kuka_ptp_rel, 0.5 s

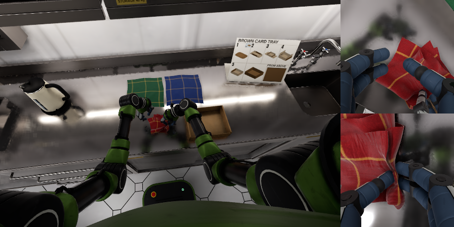R joints -8 8 75 50 -74 94, 518 -57 27, 2 17 -98, -13 -98 -17, 0, tips 0 -11 145, 12 5 147, -12 5 146. L joints -12 12 81 28 -66 131, 569 70 79, -1 2 -100, 56 -83 -2, 18, tips 0 16 144, 12 -18 145, -12 -19 145. Torso joints 840. Base. Camera 99 -10 928, 48 -7 -88, -15 -99 0

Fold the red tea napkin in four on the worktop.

L: PTP_REL {A1 -3.34, A2 -1.14, A3 -1.57, A4 -10.29, A5 9.74, A6 18.91}
L: GRIP(25.9)
L: SET_thumb({thumb_x 0.0, thumb_y 0.6, thumb_z -0.2})
L: SET_index({index_x 0.0, index_y 0.1, index_z -0.2})
L: SET_middle({middle_x 0.0, middle_y 0.3, middle_z -0.2})
